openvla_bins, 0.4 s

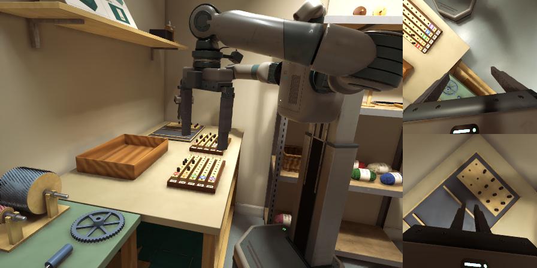R -145 -121 1729, -19 82 54, 91 -7 42, 25. L 4 8 596, -5 96 26, 64 23 -74, 128. Base. Camera 1229, 5 -96 -26

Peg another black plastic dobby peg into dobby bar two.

116 121 201 128 114 125 50 128 128 128 128 128 128 255 128 128 128
